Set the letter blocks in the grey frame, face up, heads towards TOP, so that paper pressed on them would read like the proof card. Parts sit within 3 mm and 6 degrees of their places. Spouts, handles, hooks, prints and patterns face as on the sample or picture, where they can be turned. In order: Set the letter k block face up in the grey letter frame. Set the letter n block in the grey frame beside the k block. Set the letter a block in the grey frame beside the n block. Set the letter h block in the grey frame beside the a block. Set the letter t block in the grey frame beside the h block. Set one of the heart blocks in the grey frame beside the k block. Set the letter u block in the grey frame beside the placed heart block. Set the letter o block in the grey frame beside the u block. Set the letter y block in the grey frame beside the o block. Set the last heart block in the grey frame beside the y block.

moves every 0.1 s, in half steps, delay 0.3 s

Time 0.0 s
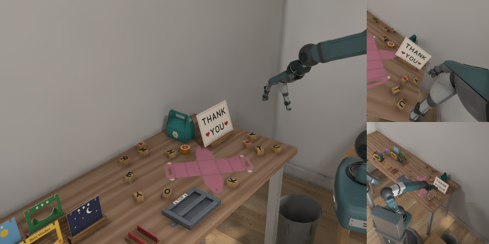C526 R583646582500600499442500582096t515488623i521606624m504606625e653568492

hold
Rm500498500
Ri498500500m500481499
Ri496500500m500456485
Ri495500500m501445462
Rm502460457
Ri498500500m502483469
Rm501496487
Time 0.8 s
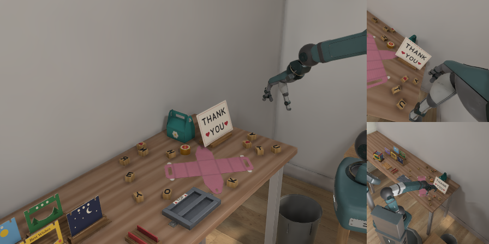C526 R583646582500600499442500582091t515488623i519605624m504583622e653568492

Rm500499494
Rm500500496
R500498500
R500492500e500492500
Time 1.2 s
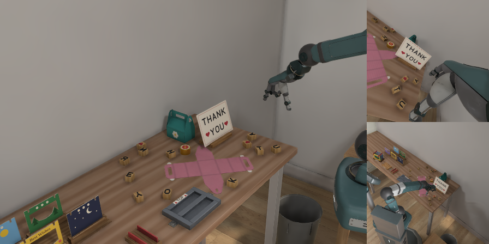C526 R583646582500600499442500582072t515488623i516605624m506544578e653568492

R500484500m500500499e500482500
R500476500e500474500
R500468500e500466500
R500460500e500460500
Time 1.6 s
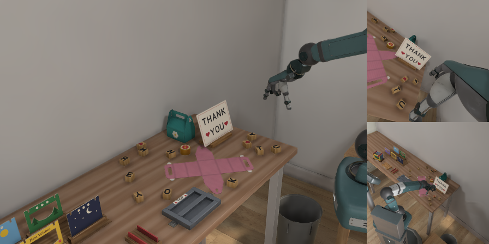C526 R583644582500600500442500582072t515488623i516605624m506544575e653567492

R500454500e500458500
R500448500e502458499
R500450500e502458499
R500452500e502458499
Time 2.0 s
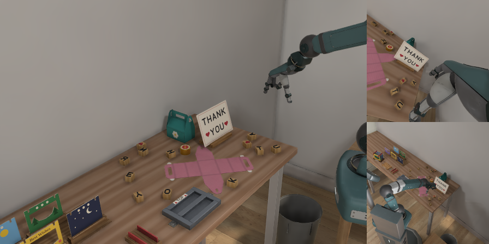C526 R583637582500600499442500582072t515488623i516605624m506544574e653560492

R500456500e500458500
R500458500e500458500
R500462500e498458501
R500460500e498458501
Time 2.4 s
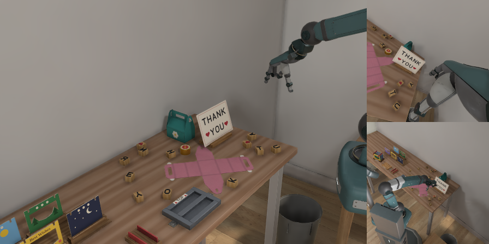C526 R583626582500600500442500582072t515488623i516605624m506544574e653552491

R500456500e500458500
R500458500e500458500
R500460500e498458501
R500458500e500458500
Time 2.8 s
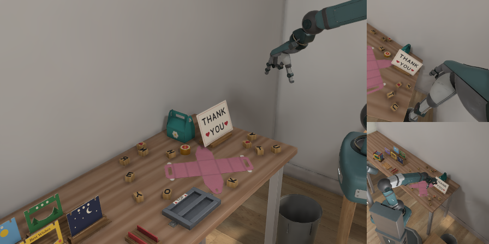C526 R583618582500600499442500582072t515488623i516605624m506544574e653543491

R500458500e500458500
R500458500e500458500
R500460500e498458501
R500458500e500458500
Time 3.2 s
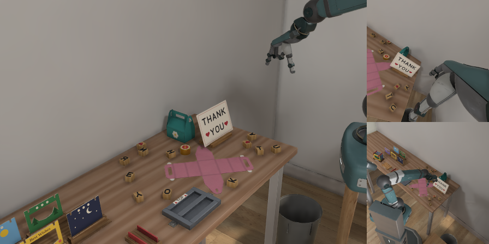C526 R583609582500600499442500582072t515488623i516605624m506544574e653534491

R500458500e500458500
R500456500e500458500
R500460500e498458501
R500460500e500458500
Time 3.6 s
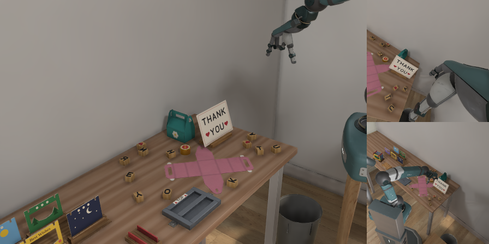C526 R583600582500600499442500582072t515488623i516605624m506544574e653525491

R500458500e500458500
R500456500e500458500
R501458502e498458501
R501458502e500458500
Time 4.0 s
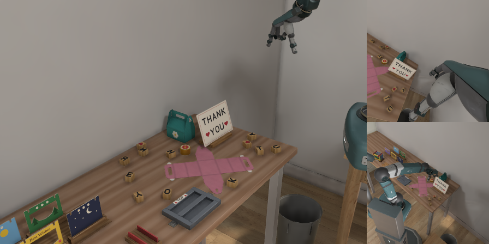C526 R583591582500600499442500582072t515488623i516605624m506544574e653516491

R500458500e500458500
R500460500e500458500
R500460500e498458501
R500458500e500458500
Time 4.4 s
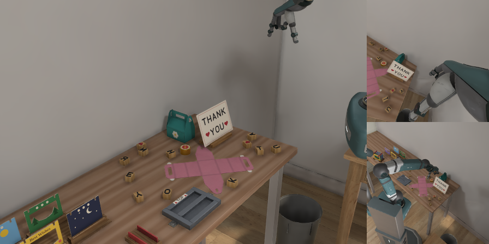C526 R583583582500600499442500582072t515488623i516605624m506544574e653507491

R500458500e500458500
R500464500e498458501
R500474500e498460504
R498482501e497472503
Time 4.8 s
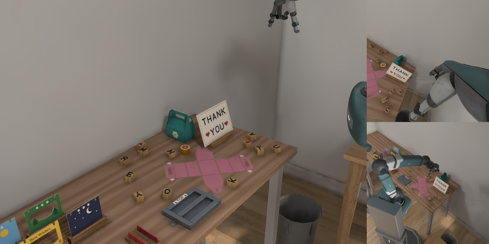C526 R583573582500600500442500582072t515488623i516605624m506544574e653498491

R500490500e498488501
R500496500
hold
hold
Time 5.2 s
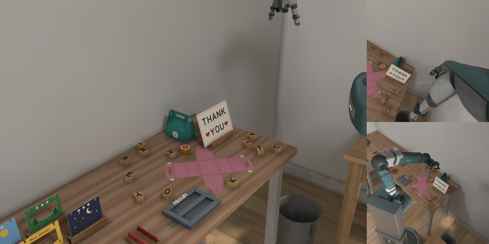C526 R583568582500600499442500582072t515488623i516605624m506544574e652490492

B500500502
B500500506
B501500513
B501500520
B501500528
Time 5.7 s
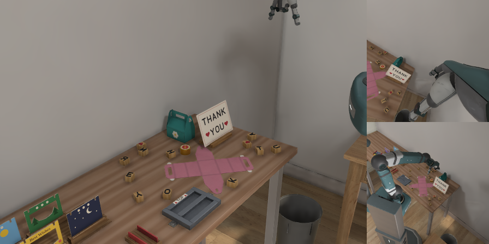C526 R583568582500600499442500582072t515488623i516605624m506544574e652490492

B501500534
B502500541
R499500498 B502500546
B502500552
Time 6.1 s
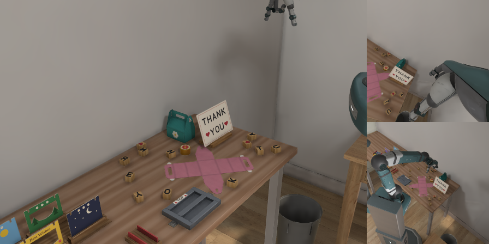C526 R579568579500600499439500579072t515488623i516605624m506544574e653490492

B503500558
B503500563
B503500568
B503500572
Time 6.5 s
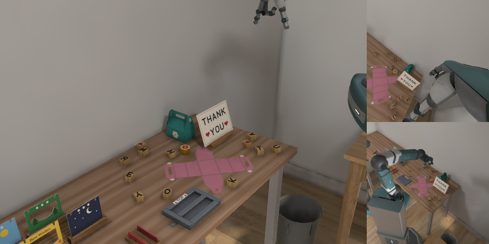C526 R568568567500600499428500569072t515488623i516605624m506544574e653490492

B504500575
R499498498 B504500578
B503500582
B503500584
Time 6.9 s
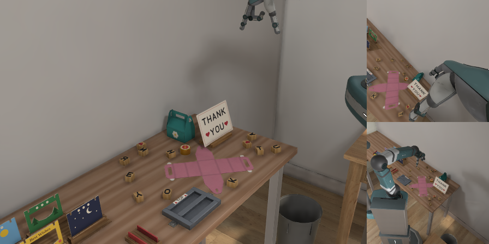C526 R555568548500600499416500554072t515488623i516605624m506544574e654490491

B504500586
B504500587
B504500588
B504500587
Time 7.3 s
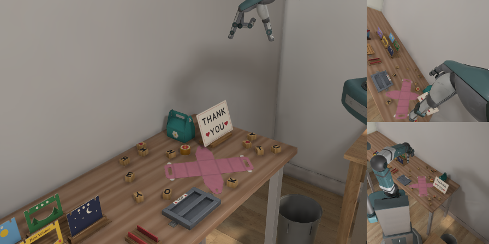C526 R546568527500600499406500535072t515488623i516605624m506544574e654490491

B504500587
B504500586
B504500584
B504500582
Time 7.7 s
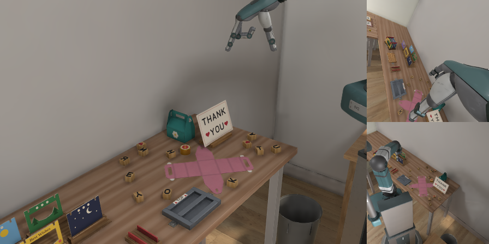C526 R542568498500600499401500510072t515488623i516605624m506544574e655490491

B504500579
B503500575
B503500571
B503500567
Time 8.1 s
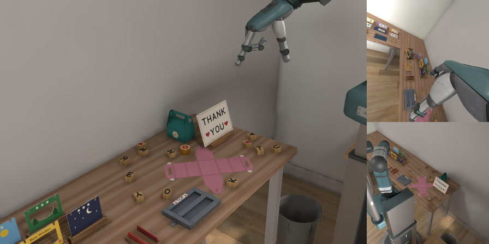C526 R545568467500600499402500483072t515488623i516605624m506544574e656490492

B503500562
B503500556
R500500500 B503500550
B502500545
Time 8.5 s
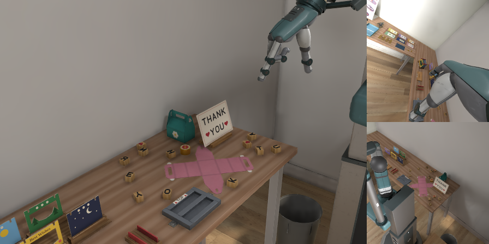C526 R553568445500600499407500462072t515488623i516605624m506544574e656490492

B501500539
B501500532
R500500503 B502500525
B501500519
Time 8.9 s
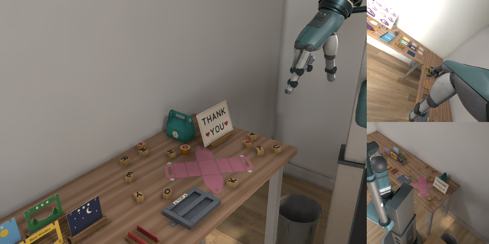C526 R562568430501600499414500448072t515488623i516605624m506544574e657490492

B501500512
hold
B501500496
R499500498 B503500488
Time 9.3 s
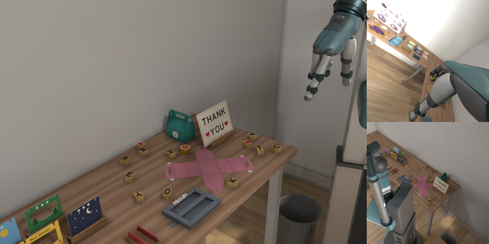C526 R568568423501600500419500442072t515488623i516605624m506544574e657490493

B506500480
B508500472
B510500465
R498500501 B512500457
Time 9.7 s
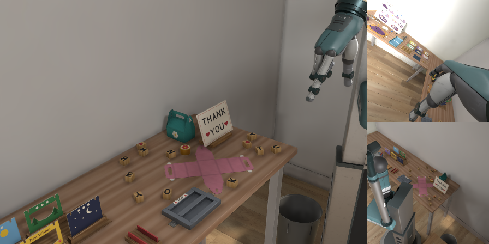C526 R568568422500600500419500442072t515488623i516605624m506544574e657490492

B514499450
B516499444
B518499439
R498500501 B520499434
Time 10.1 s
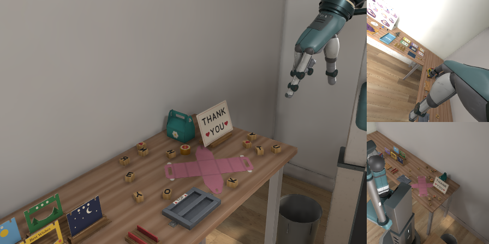C526 R560568426500600499414500449072t515488623i516605624m506544574e655490487

B521499428
B522498424
B523498420
B524498419
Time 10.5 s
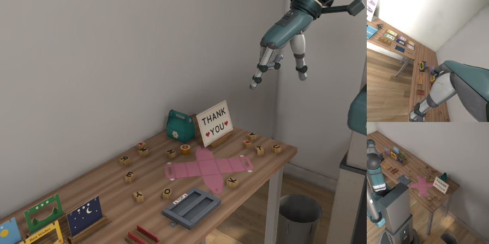C526 R544568438500600500406500467072t515488623i516605624m506544574e650490480

B524498418
B524498416
B524498414
B525498415
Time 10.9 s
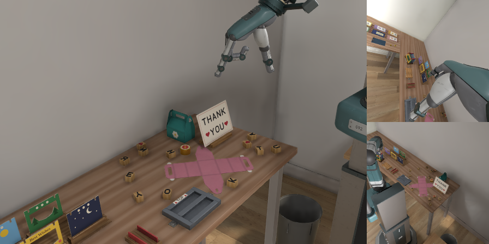C526 R531568453500600500401500487072t515488623i516605624m506544574e641490471

B524498417
B524498419
B522498422
B521498426
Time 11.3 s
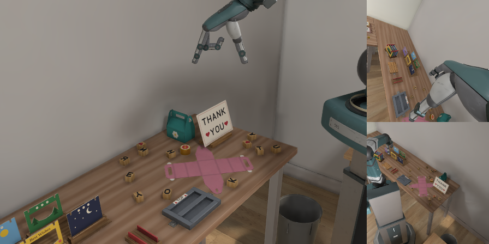C526 R518568477500600499401500515072t515488623i516605624m506544574e631490464

B520498429
B519498435
B518498440
B516499447
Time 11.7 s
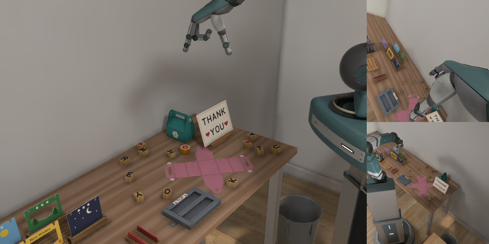C526 R513568496500600499406500535072t515488623i516605624m506544574e619490461

B514499453
B511499459
B509499466
R500500500 B507499474
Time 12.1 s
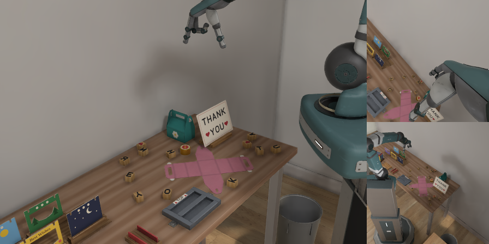C526 R512568517500600499416500554072t515488623i516605624m506544574e610490460

B505499482
B502499490
R502500499
hold
